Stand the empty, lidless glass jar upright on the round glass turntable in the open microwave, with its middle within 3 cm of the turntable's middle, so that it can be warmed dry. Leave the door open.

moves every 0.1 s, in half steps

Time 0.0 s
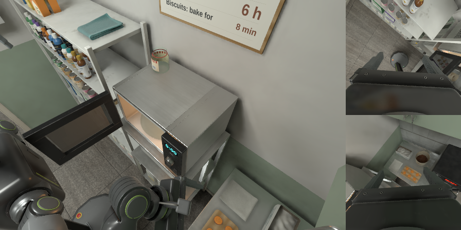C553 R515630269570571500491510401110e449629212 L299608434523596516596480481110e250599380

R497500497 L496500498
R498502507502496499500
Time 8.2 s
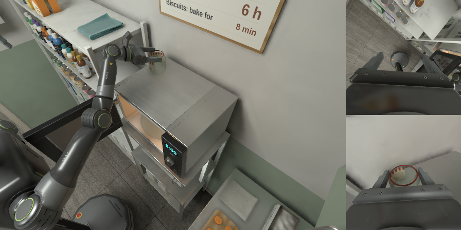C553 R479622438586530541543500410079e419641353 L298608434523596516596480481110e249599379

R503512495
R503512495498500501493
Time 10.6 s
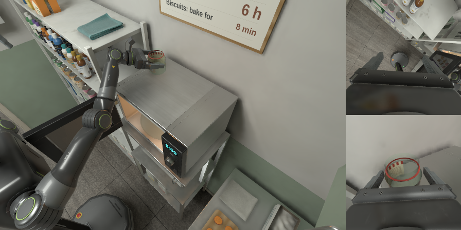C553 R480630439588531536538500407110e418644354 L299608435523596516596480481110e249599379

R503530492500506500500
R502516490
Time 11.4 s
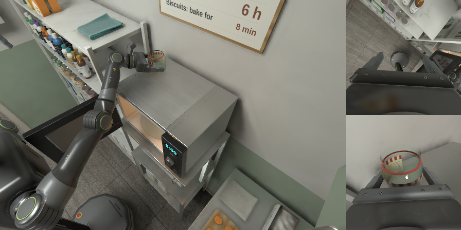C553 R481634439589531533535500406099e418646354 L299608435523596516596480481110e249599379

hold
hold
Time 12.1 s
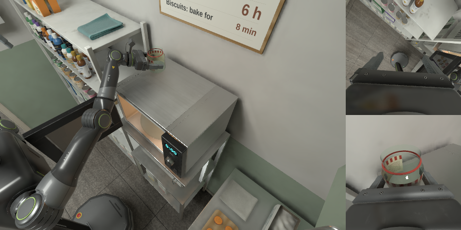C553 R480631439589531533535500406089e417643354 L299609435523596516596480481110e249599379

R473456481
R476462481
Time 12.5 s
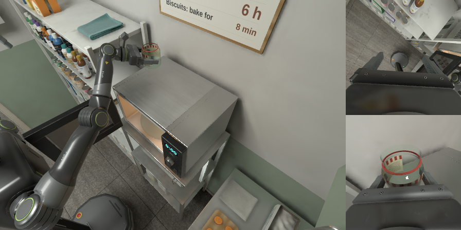C553 R475623437589531533535500406089e416640354 L299608435523596516596480481110e249599379

hold
hold
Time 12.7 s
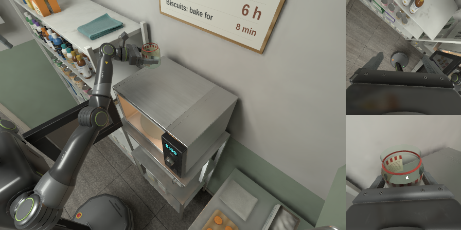C553 R475623437589531533535500406089e416640354 L299609435523596516596480481110e249599379

R494490490500496500500
R488480486500492500500
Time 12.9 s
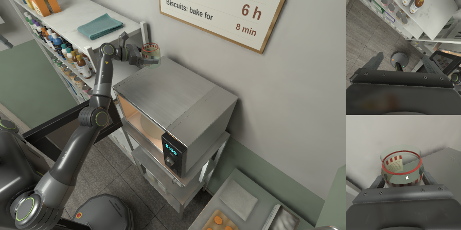C553 R475623437589531534536500407089e416641354 L299609435523596516596480481110e249599379

R479472481501486502500
R472464477501478502500
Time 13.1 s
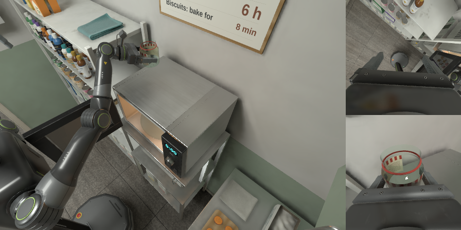C553 R474621436587532537539500408089e417644354 L299608435523596516596480481110e249599379

R468460472500474500500
R466460466500472500500
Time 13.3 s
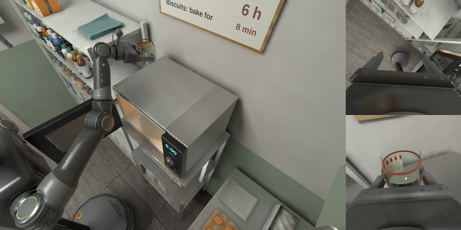C553 R469615433582532547550500413089e420648354 L299608435523596516596480481110e249599379

R463462463500470500500
R462466459500468500500
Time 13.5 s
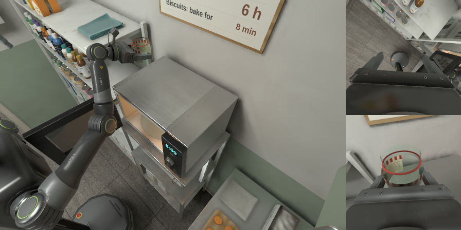C553 R465611430576532557560500420089e422651353 L299608435523596516596480481110e249599379

R462470456500470500500
R464476455501470502500
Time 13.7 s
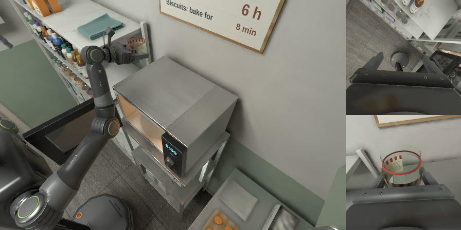C553 R461608425569531565569500427089e425653352 L299608435523596516596480481110e249599379

R465482453503470503500
R467486449503468503500
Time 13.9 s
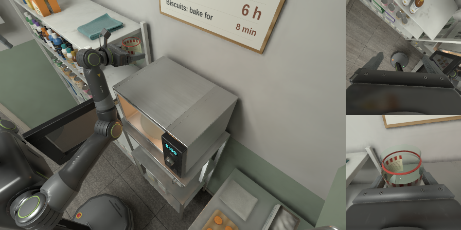C553 R457606421561531573577502436089e428655350 L299609435523596516596480481110e249599379

R469494445503468503500
R469498442504470502500
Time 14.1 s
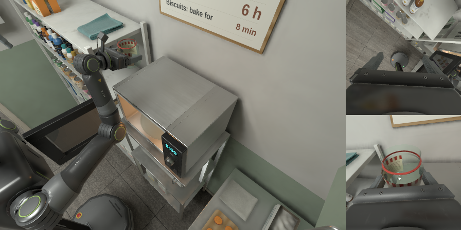C553 R453606415551531580584503446089e432657348 L299609435523596516596480481110e249599379

R469504442504470502500
R469510442503468500500
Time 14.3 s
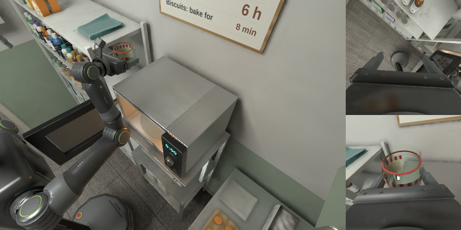C553 R449606409542529586589504455089e437660346 L299608435523596516596480481110e249599379

R470516441502468499500
R473522438502470496500
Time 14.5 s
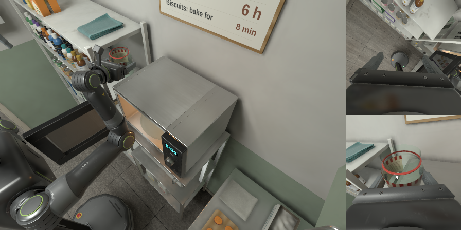C553 R447607405534529590593503464089e442663342 L299609435523596516596480481110e249599379

R472530434502470496500
R471536430500470497500
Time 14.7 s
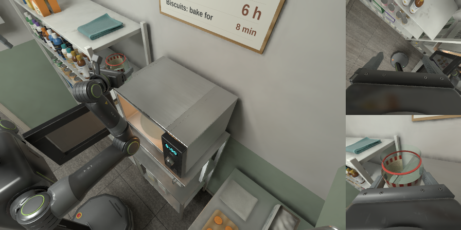C553 R443611397522527594597501477089e447666337 L299609435523596516596480481110e249599379

R473544426499472498500
R474552424497474500500
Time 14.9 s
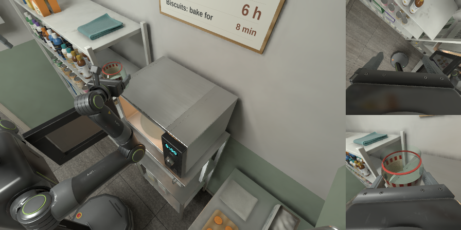C553 R440616389512527596599500487089e454670331 L299608435523596516596480481110e249599379

R476562423496476501500
R480572422496478501500
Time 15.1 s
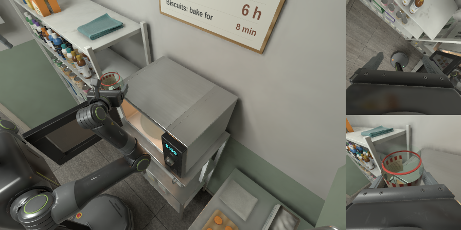C553 R437623381504528596600499496089e459675322 L299608435523596516596480481110e249599379

R490582427493482501500
R501588433493486501500
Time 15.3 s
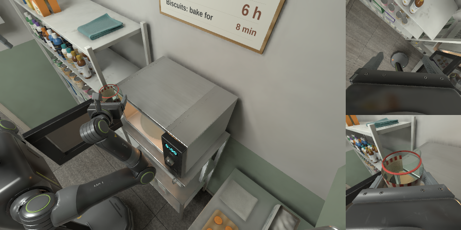C553 R435632373497530595600499503089e465681311 L299608435523596516596480481110e249599379

R511592443493490501500
R522596452493494501500
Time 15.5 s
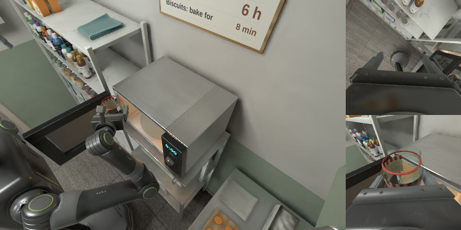C553 R436642367494533594600499507089e468688298 L299608435523596516596480481110e249599379

R533598461494500502500
R541596470494506502500
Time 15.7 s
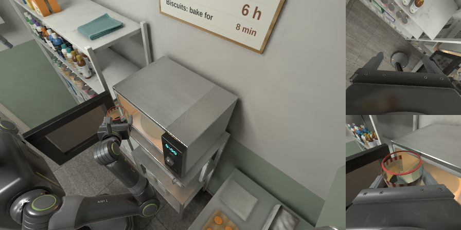C553 R439650364493534594600499508089e468697285 L299608435523596516596480481110e249599379

R549594477496514501500
R557590483496522501500
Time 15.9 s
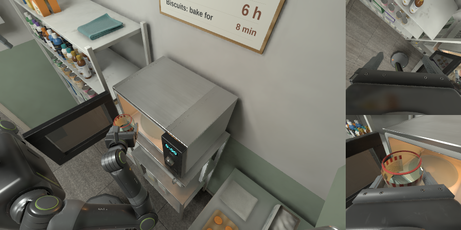C553 R445663361497536593600500503089e466704274 L299608435523596516596480481110e249599379

R563578491498530501500
R568564499500534500500
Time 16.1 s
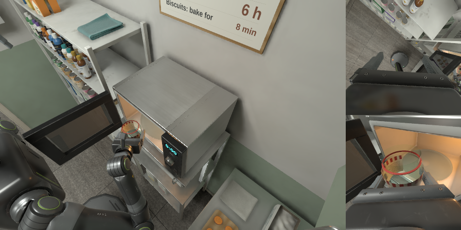C553 R452673360507537593600501492089e461711268 L299608434523596516596480481110e249599379

R565548505503536500500
R560534509504538502500
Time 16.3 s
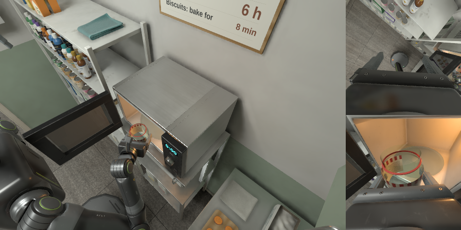C553 R459679360519536591598501479089e456718269 L299608435523596516596480481110e249599379

R553522510507536502500
R546514511508534501500
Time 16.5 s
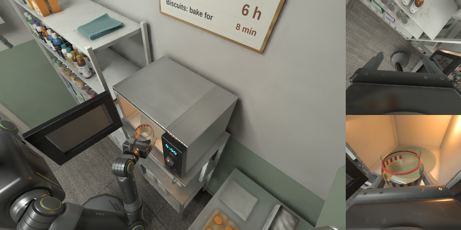C553 R465682361531535589594502466089e450723272 L299608435523596516596480481110e249599379

R544508512508532501500
R543506513508532501500
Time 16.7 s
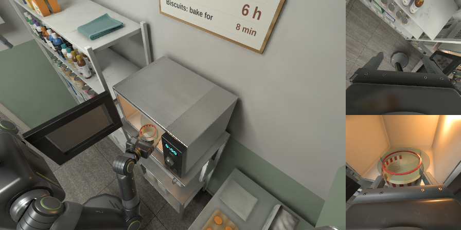C553 R470683363542532585589504455089e445727278 L299608435523596516596480481110e249599379

R541506517510530502500
R541506520511530501500
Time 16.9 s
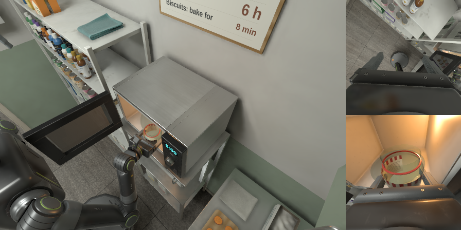C553 R475684365551530581583506445089e440730283 L299608435523596516596480481110e249599379

R539504524513530500500
R538504528511530498500
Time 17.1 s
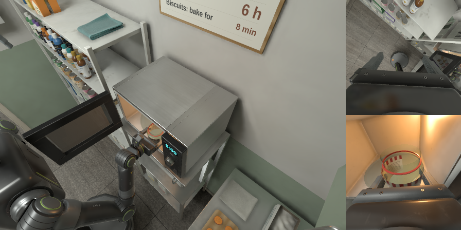C553 R480685368560526576577508436089e434733290 L299609435523596516596480481110e249599379

R537506537510530494500
R535508544509530492500
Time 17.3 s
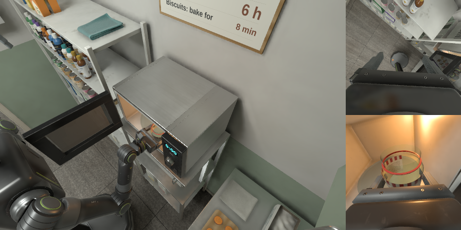C553 R484687372569523569569509428089e427734297 L299608435523596516596480481110e249599379

R530508556505528490500
R525508568499526490500
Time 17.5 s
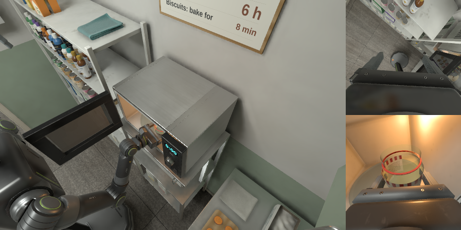C553 R488688378576519562561508421089e420734305 L299609435523596516596480481110e249599379

R513506579493522492500
R504504584490518498500
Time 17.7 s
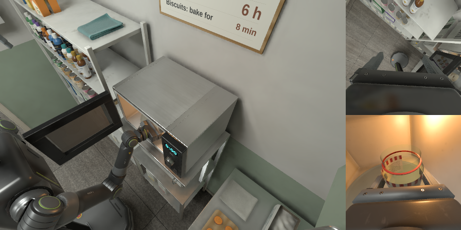C553 R490690386582519554554504416089e415731314 L299609435523596516596480481110e249599379

R498504581490514506500
R495508573490512513500
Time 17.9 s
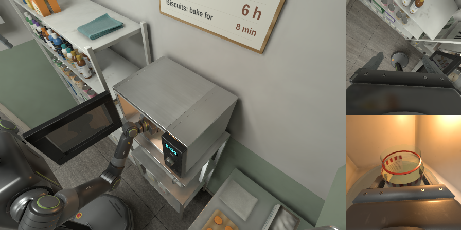C553 R490691396585522548549501413089e414726322 L299609435523596516596480481110e249599379

R493508553492508512500
R495508531494504508500
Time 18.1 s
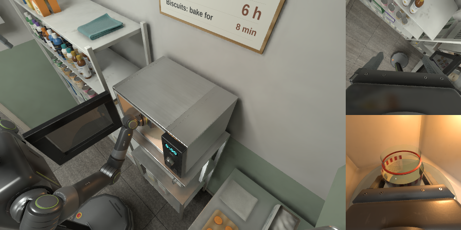C553 R490692402585528544546500411089e414721327 L299609435523596516596480481110e249599379

R496510511
R498512501
